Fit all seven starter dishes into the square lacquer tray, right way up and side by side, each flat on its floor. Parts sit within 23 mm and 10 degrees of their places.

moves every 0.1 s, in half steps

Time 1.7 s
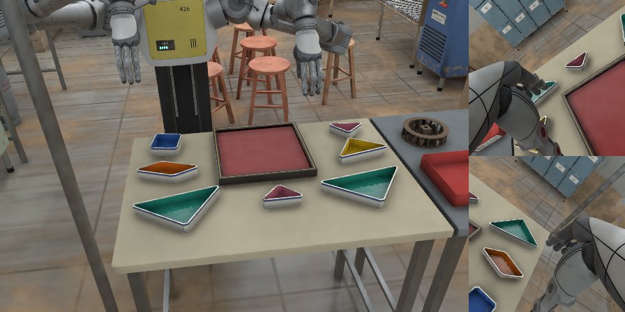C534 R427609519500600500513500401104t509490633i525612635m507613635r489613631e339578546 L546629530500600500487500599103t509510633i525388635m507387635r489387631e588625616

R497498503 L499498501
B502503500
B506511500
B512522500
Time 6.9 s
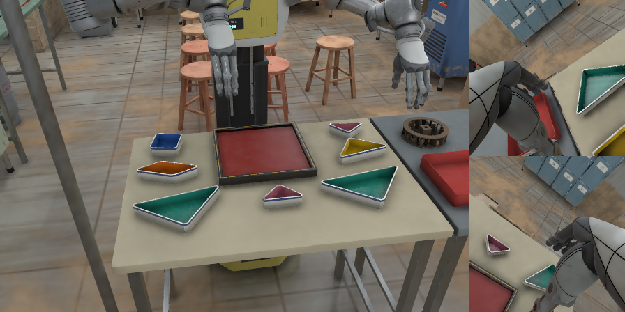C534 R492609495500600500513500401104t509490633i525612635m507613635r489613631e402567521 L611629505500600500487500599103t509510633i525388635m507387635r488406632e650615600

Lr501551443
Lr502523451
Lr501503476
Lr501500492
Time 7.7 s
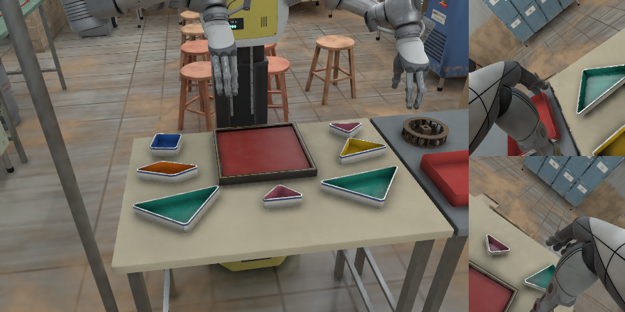C534 R492609495500600500513500401104t509490633i525612635m507613635r488604632e402567521 L611629505500600500487500599103t509510633i526388635m507387635r489457572e650615600

Ri501500500r500433460
Rr501449443
Rr502477451
hold
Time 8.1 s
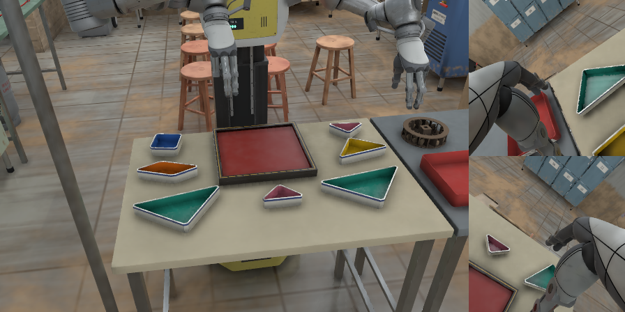C534 R492609495500600500513500401104t509490633i526612635m507613635r489543575e402567521 L611629505500600500487500599103t509510633i526388635m507387635r489457572e650615600

Rr501500492
R499500501t500503501i500499501m500499500r500500498 Lt500497501i500502501m500501500
R497502500500502500500t501506501i500495501m500496500 L497500500t501494501i500505501m500505500
R494502500500508500500t501509501i500492501m500492500 L494502497500502500500t501491501i500508501m500508500
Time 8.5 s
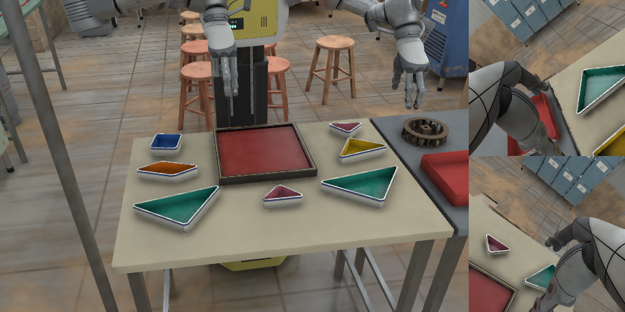C534 R492610494500600500512500401098t509494634i526607636m507610635r489543572e402567520 L611629505500600500487500599098t509506634i526393637m506390635r489457572e650615600

R489510494503520500500t502511500i500491500m500490500 L487506487504506501500t502489500i500509500m500510500
R482520490506536500500t502509499m500489500 L480512477508510500500t502491499m500511500
R475530483507552499500t501509500m500489500e520504489 L472520466511514500500t501491500m500511500
R469536477507562499500t501509500i500497499m500489500e526484489 L466524457511516500500t501491500i500502498m500511500
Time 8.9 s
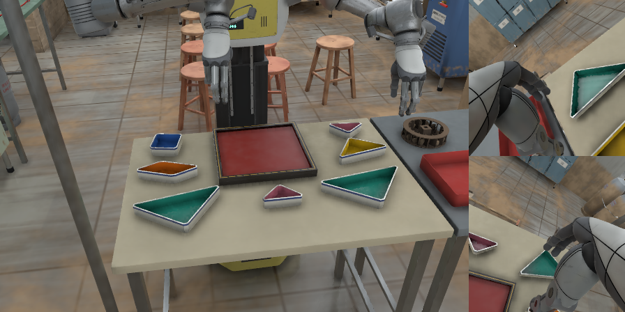C534 R488615491501600504482505402076t511506634i526600636m506597635r489543572e405568519 L607633499499600507495493600076t511494634i526400636m506404635r489457572e648615593

R466538474507568499500t502510500i500493499m500489500e527464490 L464528454511518500500t502490500i500506499m500511500
R466538477509570497500t502511500i500490500m500489500e528458492 L464528454513518499500t502490500i500509500m500511500
R465536479507570496500t502510500i500490500m500489500e527462493 L464526454513518499500t502490500i500511500m500511500
R463538477507570496500t502509500i500490500m500488500e524474493 L462526453513518499500t502490500i500511500m500511500
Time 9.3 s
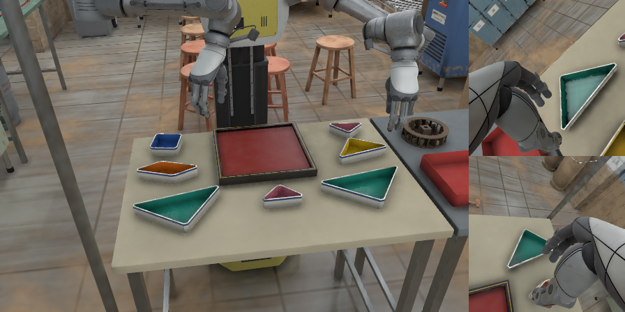C534 R482623486507599508436511424051t513518634i526589636m506583635r489543572e409560518 L599639490502599517509483598051t513482634i526411635m506417635r489457572e642615580

R463538477506570494500t501509500i500489500m500493500e521486493 L462528453513520499500t501491500i500511500m500505500
R463538477504570493500t501507500i500489500m500495500e516504493 L462528453513520499500t501493500i500511500m500505500
R465538479503570492500t500502500i500495500m500497500e506522494 L462528453511518497500t500498500i500505500m500504500
R463540480503570492500t500502500i500495500e503534494 L462526453511518497500t500498500i500505500
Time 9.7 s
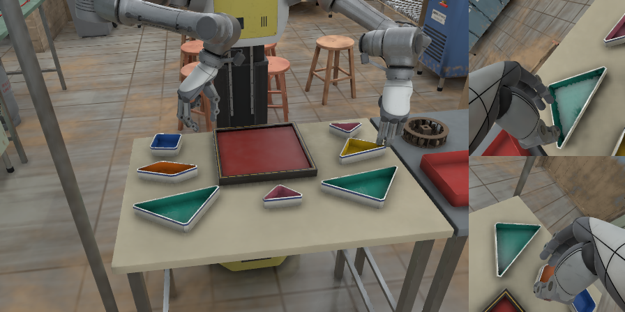C534 R475632481517598506408518466036t514525634i526578636m506576635r489543572e412560517 L592646479506596527522473594035t514475634i526422635m506424635r489457572e634615567

R463542480503570492500t500504499i500497499m500497499r500500499e500522497 L461526454511518497500i500502500m500501500
R465540481501570490500t500499500i500499500m500499500e500522497 L462528453510518496500t501489498i499506499m500505498r500500498
R466538480500570492500t499500500i500499500e496530499 L464528454510518496500t500499500i500502500m501500500r500500499
R466540480497570491500t500508498i499495499m500496499r500500499e496538499 L462528456511518494500
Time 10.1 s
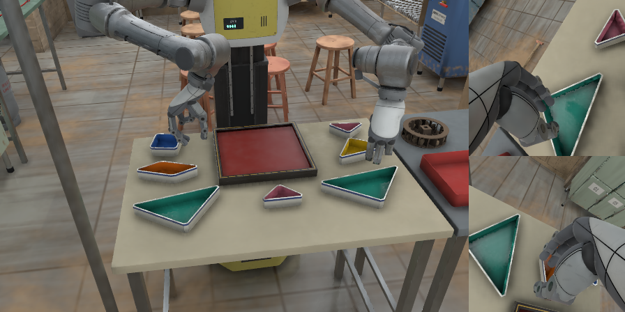C534 R468641476524597496404524516033t515526634i526576635m506575635r489543571e411565516 L585652469513593534533463587027t515470633i525426635m507427635r489457570e623613554

R468540481497570491500t500501500i500498500m501500500r500500501 L461534454511518494500r500500501
R468540481497570491500r500500501 L462540456510518493500m500499500
R468538481494570491500m500503501 L468546462509516494500
R468540481493570493500 L473550470507514496500
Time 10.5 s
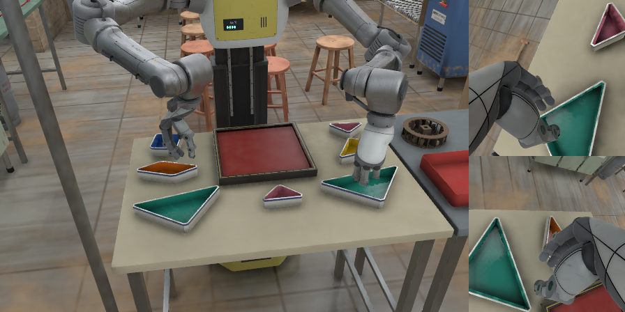C534 R461650470524595481427530561031t515527634i526574635m507575635r489543572e407573517 L578661460521589541542454578031t515473634i526425635m507425635r489457571e609611543

R469544483493568493500 L483544480503510497500
R472550483492566494500 L492532491
R475558486493560496500 L499518499
R482560490494548497500 L500506503500500500500
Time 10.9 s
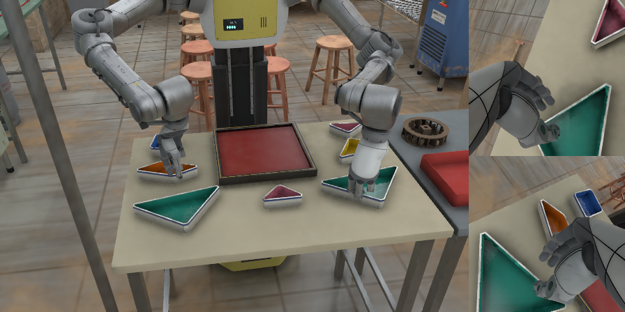C534 R455661466515593468462536586031t515527634i526574635m507575635r489543572e404581519 L576667458523588540544453577031t515473634i526425635m507425635r489457571e602612540

R489550494496532499500
R494534497497516500500
R499516501
hold
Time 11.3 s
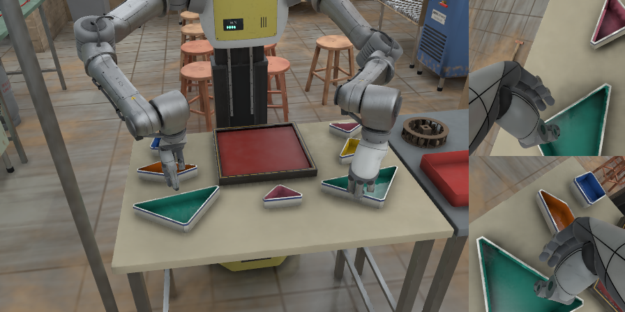C534 R453668465511593465472537589031t515527634i526574635m507575635r489543572e404586520 L576667458524588541544453576031t515473634i526425635m507425635r489457571e602612540

hold
hold
R501498501
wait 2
L501496504
hold
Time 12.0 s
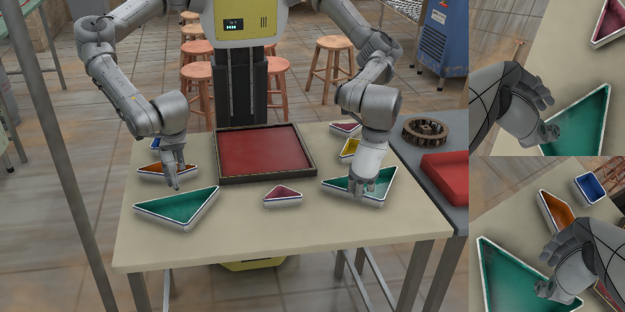C534 R453668465511593465472537588031t515527634i526574635m507575635r489543572e405586520 L576667458523588541544453576031t515473634i526425635m507425635r489457571e602612540

hold
hold
L501502504t500498500i500503500m500502500
L503508503t501495500i500505500m500504500
L503520503i500505500m500504500
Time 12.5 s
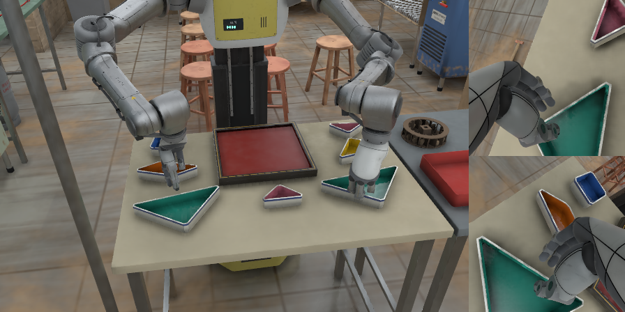C534 R453668465511593465472537588031t515527634i526574635m507575635r489543572e405586520 L576668458523588541544453576026t515470634i526429635m507428635r489457571e602612540

L503530503t501496500i500505500m500504500
L503536503t501497500i500505500m500504500
L501534501t500497500i500505500m500504500
L500528503t501497500i500505500m500505500
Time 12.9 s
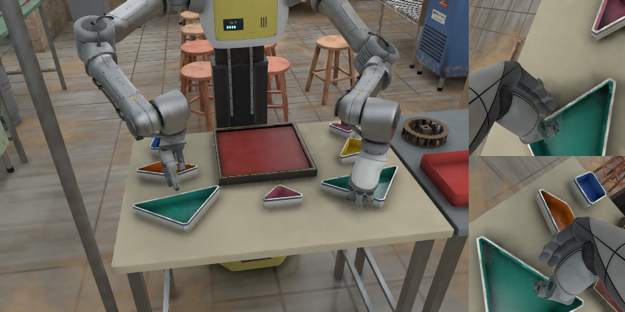C534 R453668465511593465472537588031t515527634i526574635m507575635r489543572e405586520 L577676458523588541544453576016t516466634i526435636m507433635r489457571e600615540

L500520503t501497500i500505500m500505500
Lt501496500i500506500m500505500
Li500506500m500505500
Lt501497500i500506500m500505500
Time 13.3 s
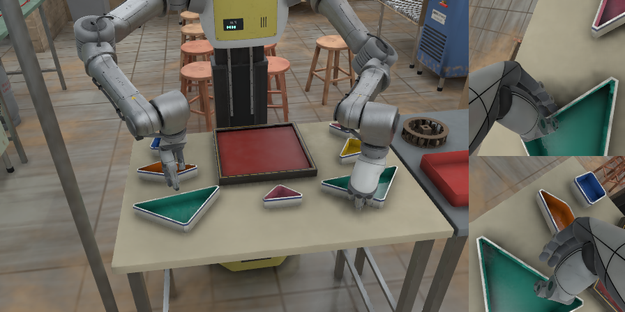C534 R453668465511593465472537588031t515527634i526574635m507575635r489543572e405586520 L577678458523588541544453576006t516462634i526441636m507439635r489457571e600616541

Lt501497500i500505499m500505500
Lt500501500i500501499m500505500
Lt500497499i499504498m500501499
Lt501488496i498507497m499504497r500500498
Lt502479493i497511497m499507496r500500497
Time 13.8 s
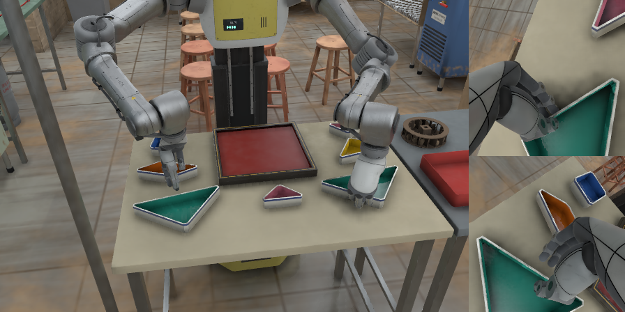C534 R453668465511593465472537588031t515527634i526574635m507575635r489543572e405586520 L577678458523588541544453576003t516462634i526443635m507443634r489457571e600616541

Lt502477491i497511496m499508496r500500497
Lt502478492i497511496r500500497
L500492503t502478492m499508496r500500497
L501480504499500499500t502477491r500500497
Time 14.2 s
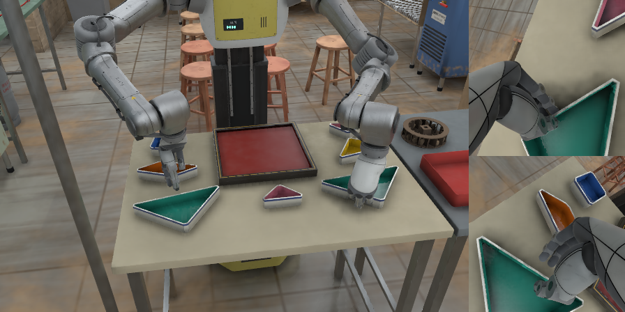C534 R453668465511593465472537588031t515527634i526574635m507575635r489543572e405586520 L577678458523588541544453576001t517461634i525444636m506443634r489457567e600616541

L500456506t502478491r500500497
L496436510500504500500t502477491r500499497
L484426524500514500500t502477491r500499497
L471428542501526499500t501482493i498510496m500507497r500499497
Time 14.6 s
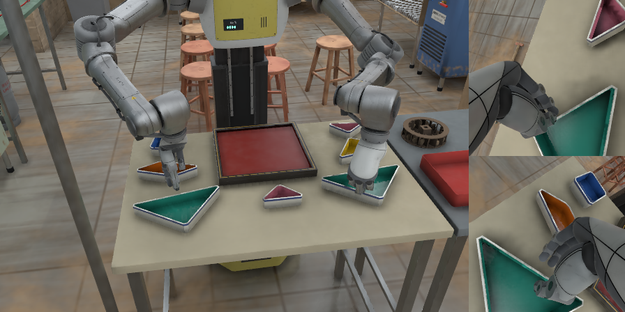C534 R453668465511593465472537588031t515527634i526574635m507575635r489543572e404586520 L575667460525589538547454575000t518453632i525445635m506448632r489456563e605613542

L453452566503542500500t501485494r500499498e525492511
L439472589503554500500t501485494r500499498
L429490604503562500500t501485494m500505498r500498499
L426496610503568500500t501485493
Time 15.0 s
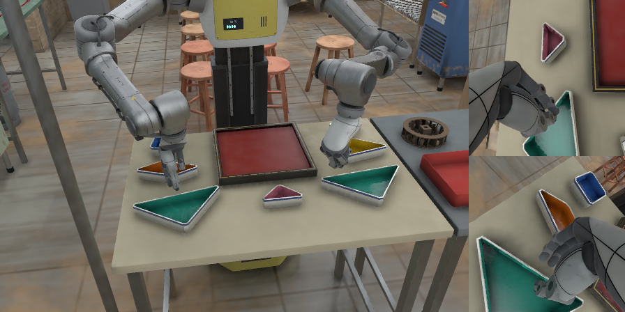C534 R453668465511593465472537589031t515527634i526574635m507575635r489543572e405586520 L564659476538589526571454553000t518453632i526446635m506448633r489454561e611615547

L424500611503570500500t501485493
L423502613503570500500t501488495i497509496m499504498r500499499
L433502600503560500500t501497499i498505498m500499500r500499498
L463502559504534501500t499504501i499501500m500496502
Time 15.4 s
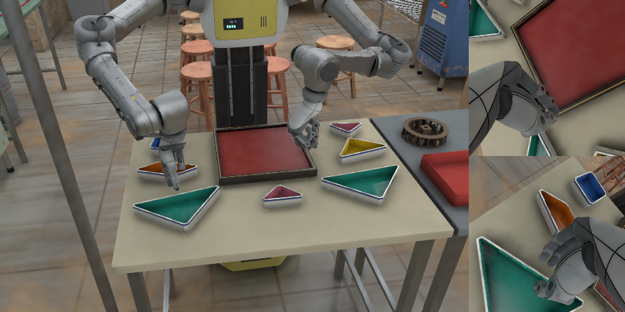C534 R453668465511593465472537589031t515527634i526574635m507575635r489543572e405586520 L549659497547588505587453514000t518453632i526445635m506449633r489453560e613618550

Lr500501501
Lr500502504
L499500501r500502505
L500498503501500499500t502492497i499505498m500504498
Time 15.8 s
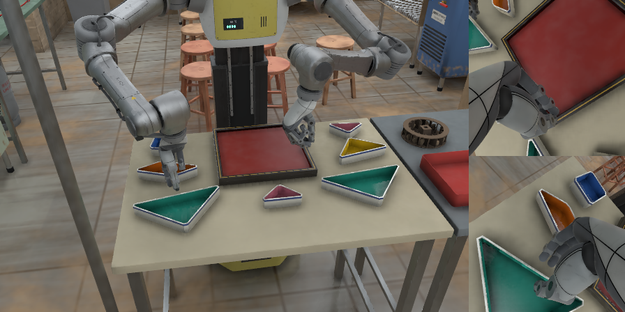C534 R453668465511593465472537589031t515527634i526574635m507575635r489543572e405586520 L547660499546588504588453509000t517457633i526446636m506445635r489454562e613619550

L500498503t503484494i498509496m499508496
L500498503500500500500t504481492i497510495m499508495r500500499
Rt500501500i500498500m500498500 L501498501t503487495i498507497m500505497r500499497
R501502501t501504500i500495500m500495500 L506498497500496500500t501496498i499501499m500497500r500500499
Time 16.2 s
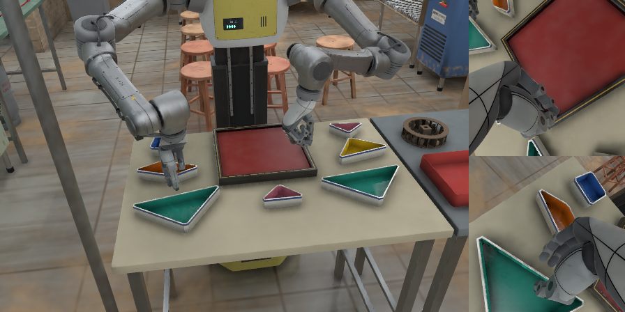C534 R453668465511593465472537588031t515527634i526574635m507575635r489543572e405586520 L547660499547588505588453509000t518453632i526446635m506449632r489454563e613619550

R503508503m500495500 L513498487500490500500t498511501i501489501m501485503r500502505
R503518503i500495500m500495500 L529498466500478500500t496521502i501479501m500479503r500500507
R501526501t500503501i500495500m500495500 L544498442500464500500t496521502i501483501m501482502r500501506
R501532501i500495500m500495500 L560498418500448500500i499488500m500489501r500501505
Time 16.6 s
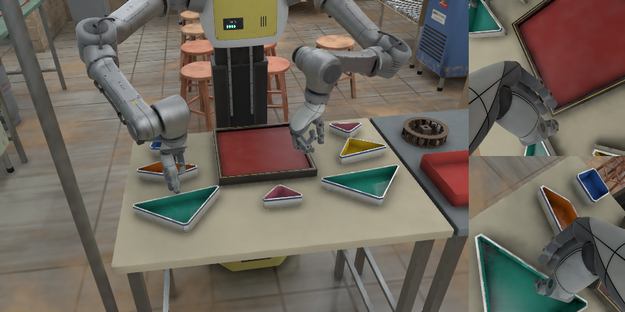C534 R454672465511593465472537589021t515531634i526568635m507568636r489543572e406589519 L553660492546588513585453523024t515470633i527429636m506430635r489455568e613617549

R501532501t501503500i500495500m500495500 L571500404499438501500t499505500
R501526501t501506500i500495500m500495500 L579502397497432500500
R500516503t501506500i500495500m500495500 L580508399497434500500m500499500
R500506503i500494500m500494500 L571518410496440499500t500499501
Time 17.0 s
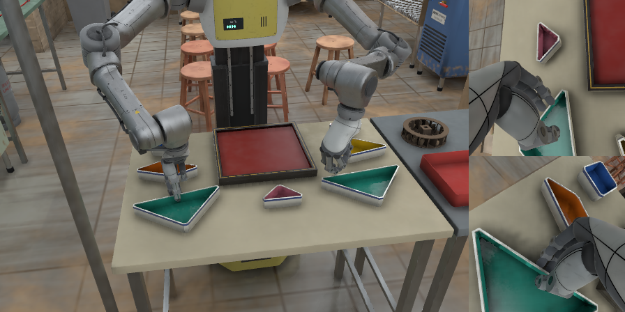C534 R454678465511593465472537589009t516537635i526562636m507562636r489543572e407592519 L568661472534588533566453559033t514475633i526425636m506426636r489457571e610614545

Rt501505500i500494500m500494500 L560530427496450499500
Rt501505500i500497500m500494500 L541530451496468499500
Rt501503500i500501500m500500499 L523524475497482500500i500501499
Rt501509497i499495498m500496497r500500499 L509514492
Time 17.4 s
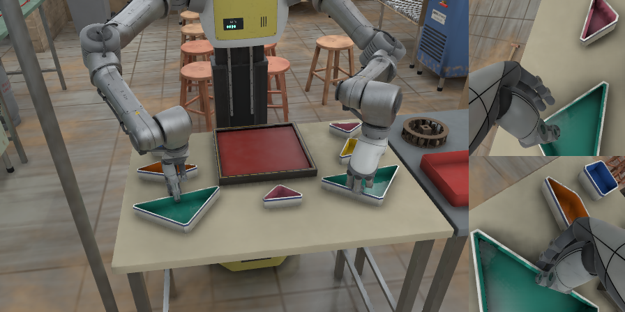C534 R454678465511593465472537588003t517539635i526558636m507558636r489543572e407592519 L577667461525588540548453574032t515474634i526425636m506425635r489457571e605613542

Rt502517493i498491496m499492495r500500497 L503506500
Rt502523490i497487495m499489494
Rt502522491r500500497 L500498503499500499500
Rt502522491r500500497
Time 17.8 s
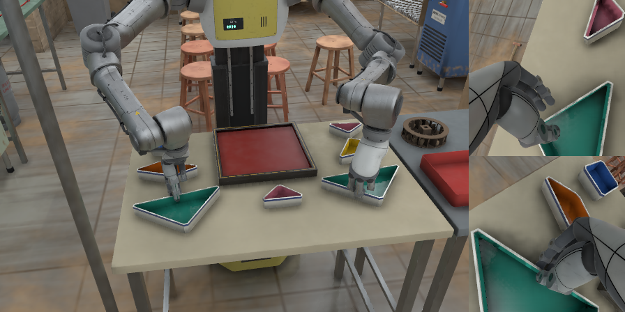C534 R454678465511593465472537589000t517541634i526557635m506557635r489543569e407592519 L577668460525588540547453575032t515474634i526426635m506425635r489457571e605613542

Rt502522491r500500497
R500488503t502522491r500500497
R501476504t502522491r500501497
R503454503t502522491m500490495r500501497
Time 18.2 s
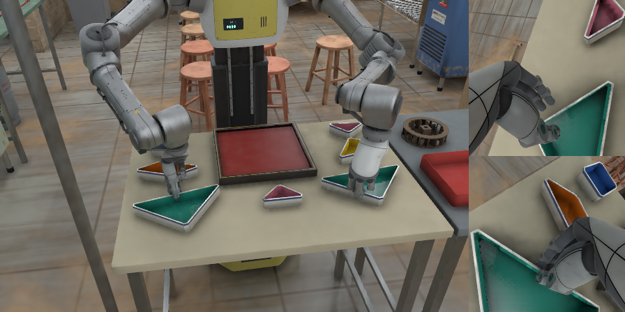C534 R454677465511593465472537589000t517541634i526557635m506557635r489544565e407591519 L577668460525588540547453575032t515474634i526426635m506425635r489457571e605613542

R504436504499496499500t502522491r500501497
R510426507499484499500t502522491r500501497
R520428511500472500500t502522491
R532448513499456501500t502522491r500501498
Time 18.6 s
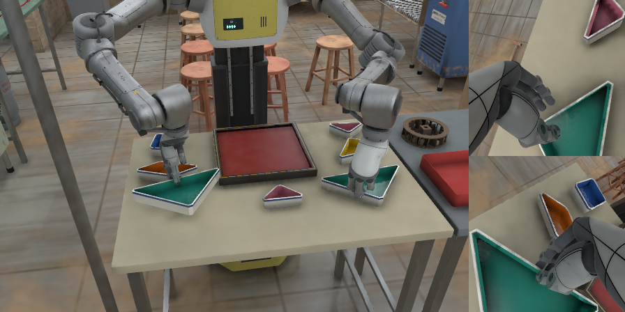C534 R456663466515593466462537585000t517541634i526557635m508557635r489545561e405583519 L577668460525588540547453575032t515474634i526426635m506425635r489457571e605613542

R542470514500444500500t502522491r500502499
R548486517500434500500t502522491
R549492519500430500500t502522491 L500498503
R551496520499430499500t502522491
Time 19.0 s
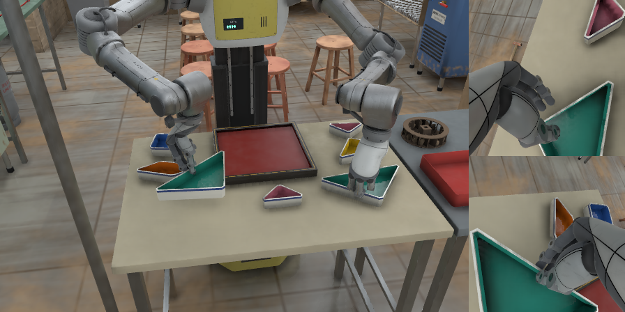C534 R466660469528593477428537559000t517541634i526557635m508557635r489547560e409580517 L577668460525588540547453575032t515474634i526426635m506425635r489457571e605613542

R552496519499430499500t502522491
R551496520499430499500t502522491
R552496519500430500500t502522491
R554496517500430500500t502522491
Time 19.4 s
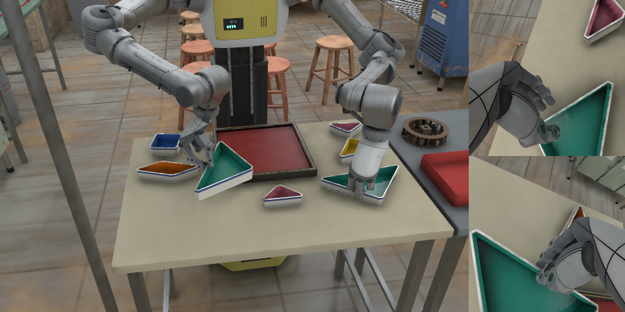C534 R477660473536593494409537516000t517541634i526557635m508557635r489547560e413578515 L577668460525588540547453575032t515474634i526426635m506425635r489457571e605613542

R555496519499430499500t502522491
R552496519499430499500t502522491
R554496520499428499500t502522491
R555496519499428499500t502522491
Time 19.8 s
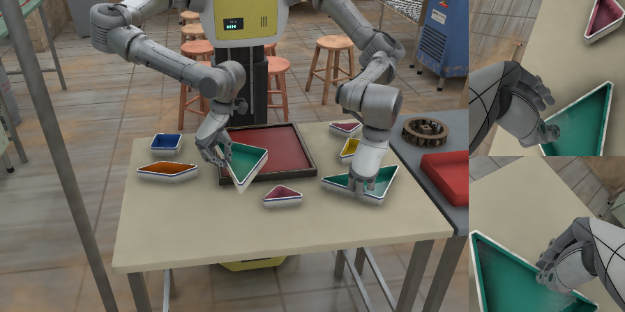C534 R489660478535593513413537468000t517541634i526557635m508557635r489547560e419577513 L577668460525588540547453575032t515474634i526426635m506425635r489457571e605613542

R555496519501430499500t502522491
R555494519501430499500t502522491i497490496
R555494519500430497500t502522491
R555496519499430499500t502522491
